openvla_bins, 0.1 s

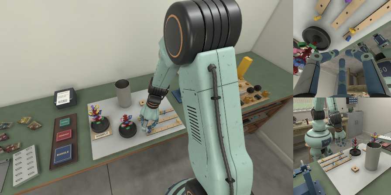R -4 155 727, -20 80 56, 62 55 -56, 20, tips 0 -18 146, 16 9 146, -16 9 146. Base. Camera 736, 0 -69 -73

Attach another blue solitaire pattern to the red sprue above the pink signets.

132 130 132 128 143 134 37 128 128 128 128 128 128 128 128 128 128 128 128
